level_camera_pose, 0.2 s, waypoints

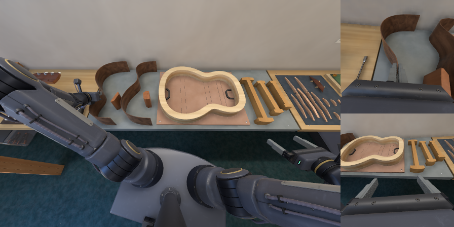R 477 483 146, -10 58 81, 99 0 11, 110. L -458 591 491, 3 64 77, 100 -1 -3, 4. Base. Head 13 60. Camera 1534, 0 87 50, 100 0 0
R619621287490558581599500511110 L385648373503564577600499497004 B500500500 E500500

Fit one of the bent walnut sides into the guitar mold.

L386643373503564577600500497000
